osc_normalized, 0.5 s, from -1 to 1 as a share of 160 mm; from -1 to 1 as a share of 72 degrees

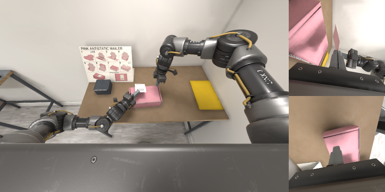R 571 -93 155, -1 10 -99, -99 -10 0, 0. L 497 46 160, 81 -55 -17, 14 -10 98, 0. Base. Head 0 57. Camera 120 0 700, 54 0 -84, 0 -100 0

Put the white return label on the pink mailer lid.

[0.000, -0.002, 0.000, 0.000, 0.000, 0.000, 1.00, -0.013, -0.246, -0.111, 0.000, 0.000, 0.000, 1.00, 0.000, 0.000, 0.000, 0.000, 0.000]
